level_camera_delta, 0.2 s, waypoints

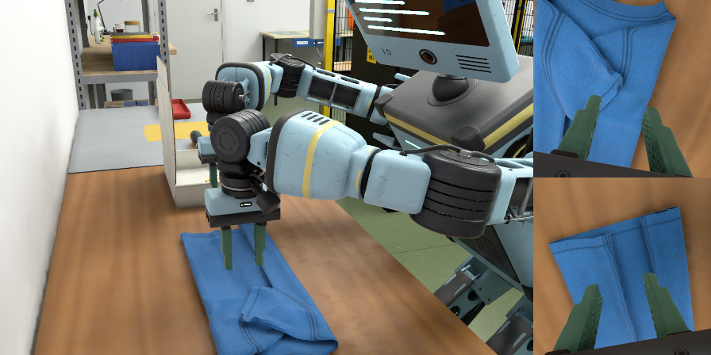R -90 432 1071, 0 100 1, 96 0 27, 40. L -37 421 742, 0 100 -1, -96 0 -27, 40. Base. Camera 561, 0 35 94, 100 0 0

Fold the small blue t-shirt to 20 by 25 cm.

R502500500500498500500 L498500502500500501500
